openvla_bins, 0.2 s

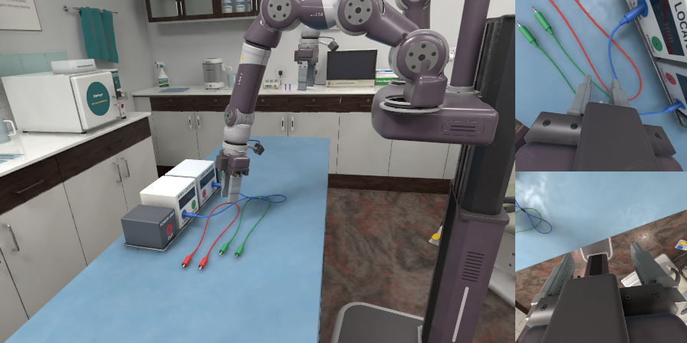R 172 -307 1142, -2 92 40, 39 -36 85, 94. L -79 67 908, -14 95 27, -51 -30 81, 32. Base. Camera 482, -4 -93 -37

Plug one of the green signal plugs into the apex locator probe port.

128 128 128 128 128 128 255 133 138 105 128 102 118 88 128 128 128
